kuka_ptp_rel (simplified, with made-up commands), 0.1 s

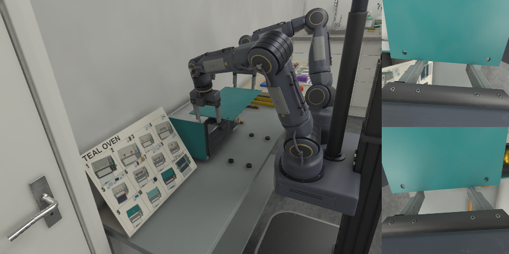R joints 15 14 27 97 -19 74 -72, 426 -200 209, 0 13 -99, 100 0 0, 86. L joints 9 15 23 97 -18 74 -71, 426 185 208, -1 -13 -99, -100 0 1, 85. Torso joints 442. Base. Camera -62 1040 667, 50 -74 -45, -85 -52 -9

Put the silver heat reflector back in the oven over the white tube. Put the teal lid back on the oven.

R: PTP_REL {A1 -0.38, A2 3.72, A3 0.44, A4 -4.58, A5 -1.68, A6 1.40, A7 0.30}
R: GRIP(85.4)
L: PTP_REL {A1 -0.63, A2 3.42, A3 -0.34, A4 -4.45, A5 -1.06, A6 1.22, A7 -0.17}
